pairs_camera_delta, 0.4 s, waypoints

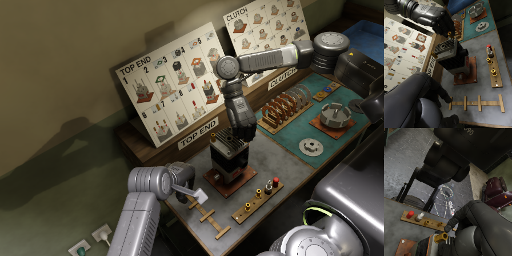R 169 23 932, 10 69 72, 36 65 -67, 10, tips 15 29 125, 15 64 126, 6 43 74, -10 41 65, -22 39 59. L -13 177 797, 10 69 72, -37 70 -61, 13, tips 15 -27 124, 15 -67 126, 7 -43 74, -10 -40 66, -21 -39 60. Base. Camera 1787, -10 -69 -72

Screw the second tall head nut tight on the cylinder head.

R: position x=+0 y=+0 z=+1 rotation rx=-4.9 ry=-37.4 rz=-39.5 grip=-1 thumb thumb_x=+1 thumb_y=+0 thumb_z=+0 index index_x=+0 index_y=+0 index_z=+0 middle middle_x=+0 middle_y=+0 middle_z=+0 ring ring_x=+0 ring_y=+0 ring_z=+0 little little_x=+1 little_y=+0 little_z=+0 | L: position x=+0 y=+0 z=+1 thumb thumb_x=+0 thumb_y=+0 thumb_z=+0 index index_x=+0 index_y=+0 index_z=+0 middle middle_x=+0 middle_y=+0 middle_z=+0 ring ring_x=+0 ring_y=+0 ring_z=+0 little little_x=+0 little_y=+0 little_z=+0 | base forward=+0 left=+0 turn_left=+0.0
